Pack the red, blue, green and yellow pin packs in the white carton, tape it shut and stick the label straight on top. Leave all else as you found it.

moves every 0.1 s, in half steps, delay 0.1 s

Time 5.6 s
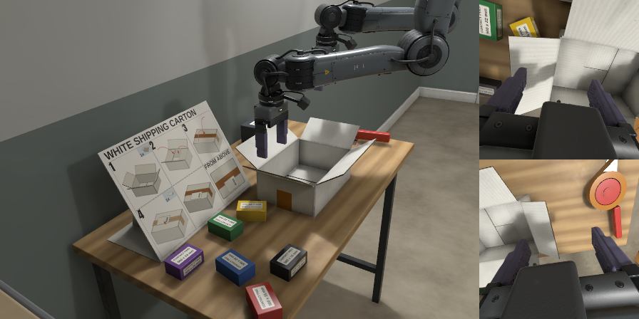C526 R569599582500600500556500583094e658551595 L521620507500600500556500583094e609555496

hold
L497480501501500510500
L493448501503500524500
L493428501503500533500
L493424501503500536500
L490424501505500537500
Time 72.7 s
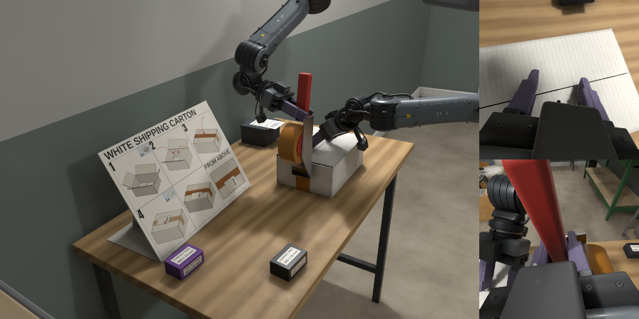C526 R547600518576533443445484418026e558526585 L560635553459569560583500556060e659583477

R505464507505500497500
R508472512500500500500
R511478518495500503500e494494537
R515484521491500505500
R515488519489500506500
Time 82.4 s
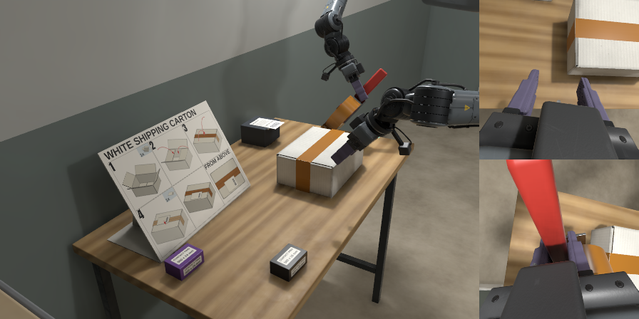C526 R609621606538585463473472408026e607511680 L565620491452578540564500577060e671577449

R509534510524506526500 L480488401495484495500
R508544512522506528500 L486490425497488495500
R504550513519508530500 L494494464
R499552516519510532500
R497550520519510532500
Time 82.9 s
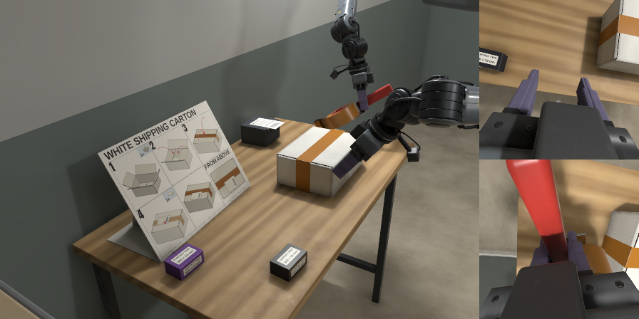C526 R610633608512598482472486405026e608516679 L561618473451581533556500583060e668574442

R493550517519508532500e490538484
R491550515521508532500e487548480
R490550512521510532500e494562475
R494552509519510530500
R495550507518508527500
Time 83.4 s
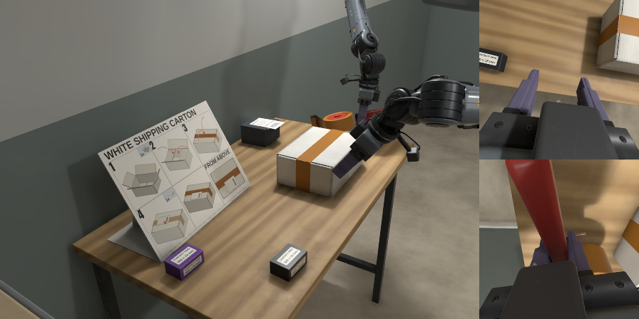C526 R609646612486599499466495406026e606526675 L561618473451581533556500583060e668574442

R493548505516506525500
R495546503511504518500
R498544502
R496536501502500502530
R496520501
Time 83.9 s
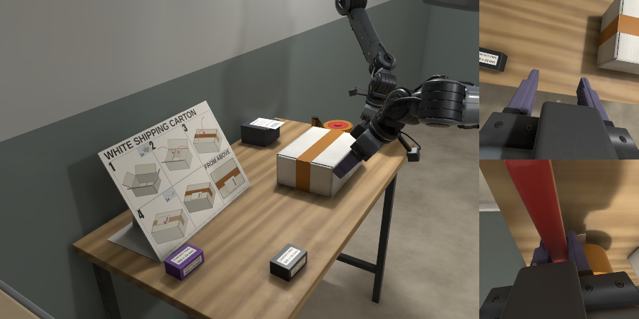C526 R608659613470595512462500408026e605543666 L561618473451581533556500583060e668574442

R496506497
hold
hold
hold
hold
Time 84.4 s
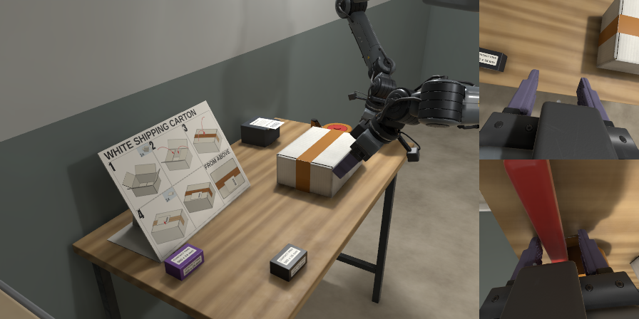C526 R608662613470594513462500408056e605545664 L561618473451581533556500583060e668574443

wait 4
R498500502
hold
hold
hold
R505456495498502502500
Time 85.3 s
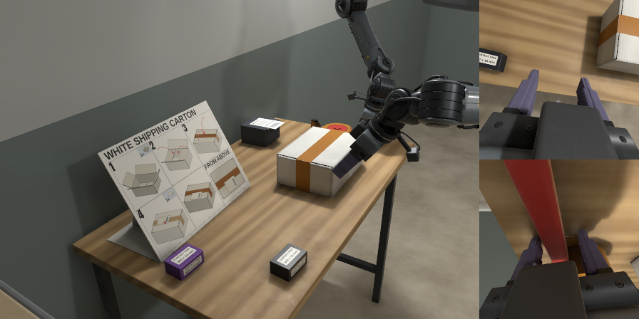C526 R607662614470594512462500408056e605545664 L561618473451581533556500583060e668574443

R503410492495506505500
R477398502490514511500
R454412508487520514500
R463446506490516511500 L498500500
hold
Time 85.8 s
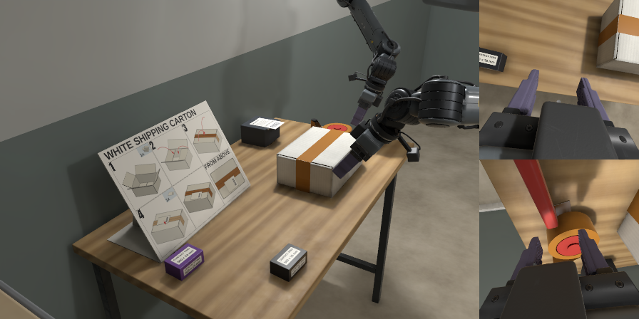C526 R602641614464593509452490413056e607533672 L561618473451581533556500583060e668574443

hold
R498500500
R498500502
hold
R496494501500502502469
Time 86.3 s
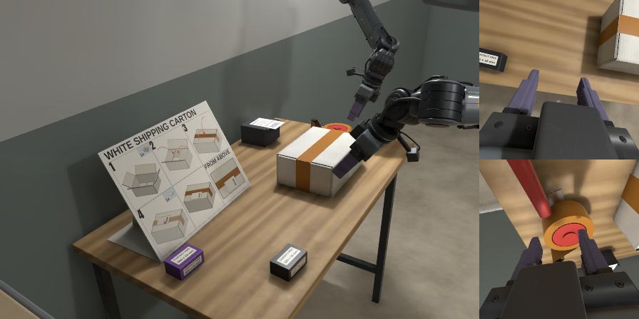C526 R601640614463593508451489413056e607533672 L561618473451581533556500583060e668574443

R469466503492510509500
R444438505486522514500
R438440506483528515500
R447460501483530515500
R456478497485532516500e490502496
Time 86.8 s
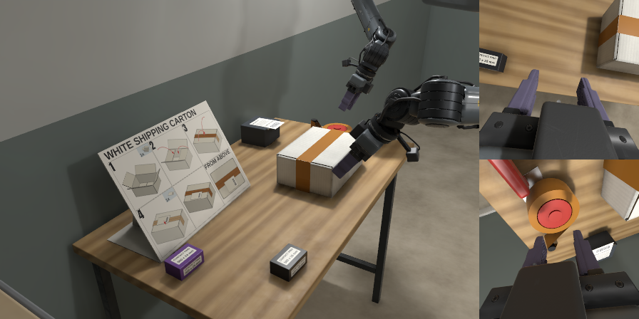C526 R590629615455589506439475425028e609524677 L561618473451581533556500583060e668574443

R464488498487534514500
R468494499488534512500
R468498497488534512500
R468502497488534512500
R466504494488534512500
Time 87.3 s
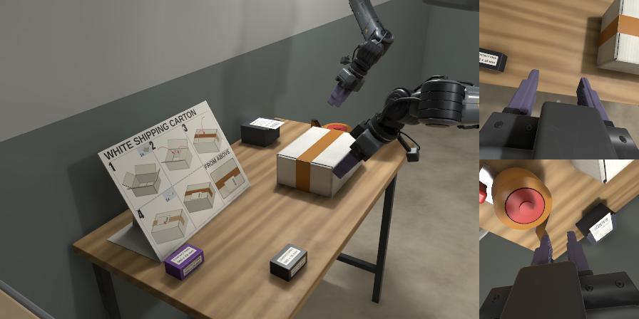C526 R582626614448585510424460448025e606529674 L561618473451581533556500583060e668574443

R466504496488534512500
R464504496488534512500
R462504498488534512500
R460504497488534512500
R452504498487534514500
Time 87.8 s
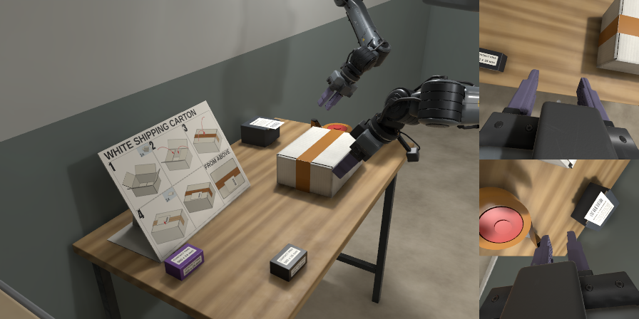C526 R572627613443580518418446480025e603537669 L561618473451581533556500583060e668574443

R442504496489534516500
R434504497489532518500
R428504496489532518500
R427506500491532517500
R425506500491532517500
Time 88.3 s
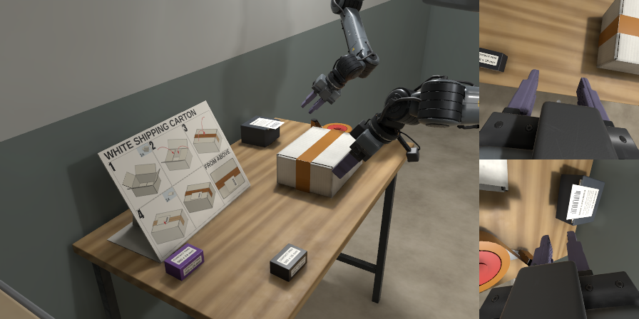C526 R554629612438573530428432515025e599545661 L561618473451581533556500583060e668574443

R425504500489532518500
R431504501489528516500
R457502501494518511500
hold
hold
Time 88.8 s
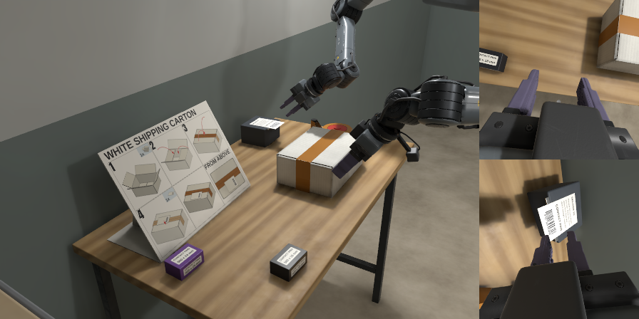C526 R538630612437567539443426535025e599551656 L561618473451581533556500583060e668574443

R500500500
hold
R500508500
R496544501
R491580505
